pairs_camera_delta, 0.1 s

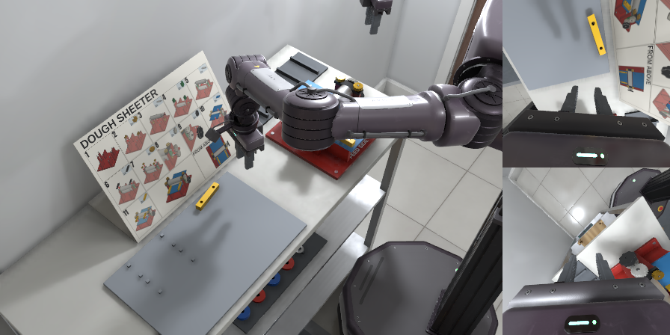R 351 -415 1655, -1 63 77, 18 76 -62, 36. L -16 -22 1420, 1 63 77, -52 -66 54, 31. Base. Camera 1206, 0 -63 -77

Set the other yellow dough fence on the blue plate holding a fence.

R: position x=+0 y=+0 z=+0 | L: position x=-42 y=+27 z=+8 rotation rx=-0.1 ry=-7.5 rz=-8.3 | base forward=+0 left=+0 turn_left=+0.0
